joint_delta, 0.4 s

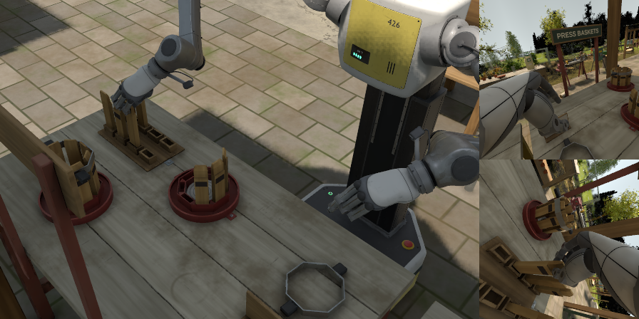R joints 93 75 -119 113 35 -62 71, 673 -448 178, 2 -56 -83, 100 3 0, 5, tips 18 45 132, 26 67 134, 6 66 132, -11 76 131. L joints 37 83 -35 122 69 -31 51, 646 290 302, 20 -51 -83, -93 17 -33, 24, tips 14 -22 134, 17 -79 135, 7 -47 80, -11 -44 71. Torso joints 706. Base. Camera 1287 653 1048, -52 -54 -66, -72 69 1

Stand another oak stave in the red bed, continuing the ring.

R553460514587550396540495t503514494i499493497m500494497r500501500 L501499499499501499499501t500499500i500501500m500500500r500500500 B500500500
